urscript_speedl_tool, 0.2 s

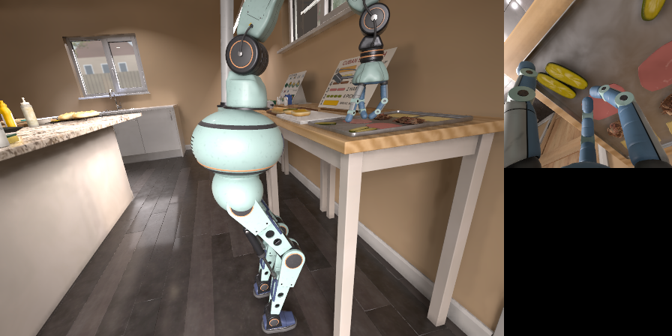R 350 102 716, 0 100 0, 84 0 54, 60, tips 0 -90 144, 10 6 146, -10 6 146. Base. Camera 1028, -3 32 95, 100 9 0

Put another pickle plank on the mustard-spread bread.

speedl(in_tool([-0.001, 0.000, 0.005, 0.00, 0.00, 0.00]), a=5)
rq_move(149)
set_thumb([0.000, 0.000, 0.000])
set_index([0.000, 0.000, 0.000])
set_middle([0.000, 0.000, 0.000])
set_base([0.000, 0.000, 0.00])
